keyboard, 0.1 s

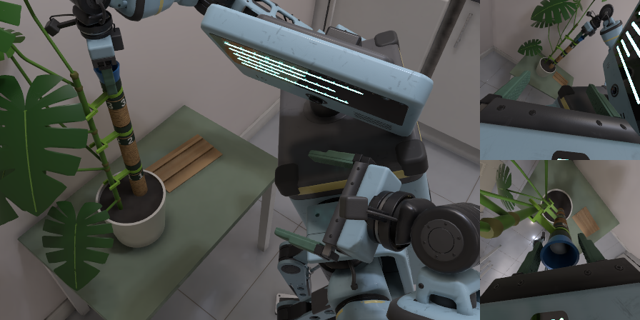R -280 639 760, -1 100 -1, -31 1 95, 68. L 96 502 352, -67 47 58, 41 -41 81, 110. Base. Camera 1226, 1 77 64, 100 -2 0

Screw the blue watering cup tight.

R> x17
